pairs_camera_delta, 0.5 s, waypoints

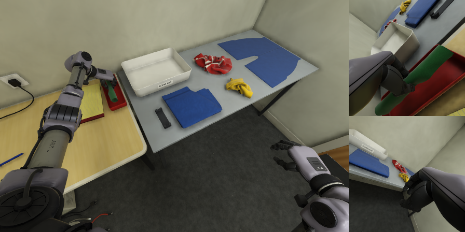R 383 142 487, -1 13 99, -1 -99 13, 22, tips 15 28 124, 22 66 126, 5 65 125, -12 66 121, -32 66 110. L -399 -186 830, -9 44 89, -93 30 -24, 12, tips 15 -24 125, 21 -51 126, 5 -50 125, -11 -51 123, -28 -48 109. Base. Camera 676, 0 -52 -85

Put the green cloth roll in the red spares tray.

R: position x=+0 y=+0 z=+0 grip=+1 thumb thumb_x=+0 thumb_y=+0 thumb_z=+0 index index_x=+0 index_y=+0 index_z=+0 middle middle_x=+0 middle_y=+0 middle_z=+0 ring ring_x=+0 ring_y=+0 ring_z=+0 little little_x=+0 little_y=-1 little_z=+0 | L: position x=-3 y=+15 z=+24 rotation rx=+0.3 ry=-0.5 rz=-0.2 grip=-12 thumb thumb_x=+1 thumb_y=-23 thumb_z=-6 index index_x=-1 index_y=+10 index_z=-4 middle middle_x=+0 middle_y=+4 middle_z=-2 ring ring_x=+0 ring_y=+5 ring_z=-2 little little_x=+0 little_y=+0 little_z=+0 | base forward=+0 left=+0 turn_left=+0.0
